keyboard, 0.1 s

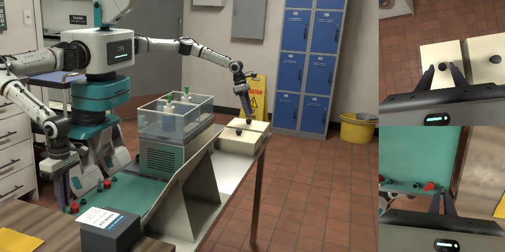R -386 636 1072, 0 100 0, -39 0 -92, 12. L 338 569 1934, 32 94 -13, -39 0 -92, 50. Base. Camera 687, 1 32 95, 100 -3 0

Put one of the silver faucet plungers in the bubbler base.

R> r13 w1 x11
